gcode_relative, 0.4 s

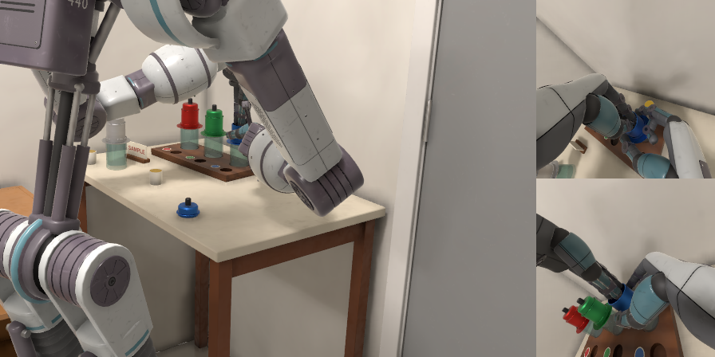R 797 209 114, 33 91 -25, 94 -35 0, 33, tips 21 20 153, 22 92 155, 8 54 93. L 796 214 156, -1 0 -100, -84 -55 0, 0, tips 21 -47 153, 34 -64 155, 8 -70 154. Base. Camera -803 -813 581, 82 48 -30, 51 -86 4

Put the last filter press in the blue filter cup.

T1 G91 G1 X0.0 Y0.0 Z0.0 A0.0 B0.0 C0.0 S14.8
T1 M100 (thumb) 0.9 14.8 -1.9
T1 M100 (index) 0.5 -11.0 -2.7
T1 M100 (middle) 0.0 -1.0 -4.2
T2 G91 G1 X-0.3 Y2.0 Z-1.0 A-0.2 B-0.3 C-44.1 S0.0
T2 M100 (thumb) 0.1 -2.4 -2.0
T2 M100 (index) -0.9 1.0 -1.0
T2 M100 (middle) 0.2 1.4 -1.7
